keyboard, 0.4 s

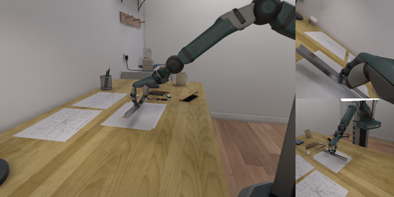R -49 253 760, -25 97 -3, -92 -23 31, 0, tips 15 39 124, 22 51 126, 4 53 126. Camera 309, 0 29 96, 100 1 0

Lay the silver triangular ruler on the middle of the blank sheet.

> a5 f6 w8 e1 middle 0 -1 0
